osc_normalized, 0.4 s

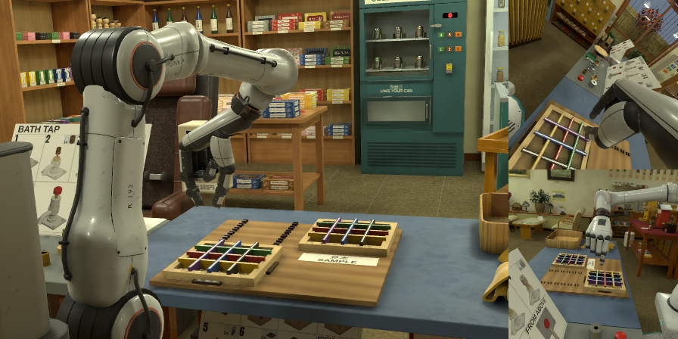R 500 110 150, -1 4 -100, -7 100 4, 7, tips 22 45 176, 22 88 178, 9 60 103, -14 58 91, -31 57 82. Base. Camera -547 -558 464, 86 46 -21, 46 -89 -5

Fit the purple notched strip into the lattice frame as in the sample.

[0.007, 0.002, 0.166, 0.003, 0.004, -0.014, 0.89, 0.000, 0.000, 0.000, 0.000, 0.000, 0.000, 0.000, 0.008, 0.006, 0.000, -0.007, 0.015, 0.004, -0.007, 0.004, 0.000, 0.000, 0.000]
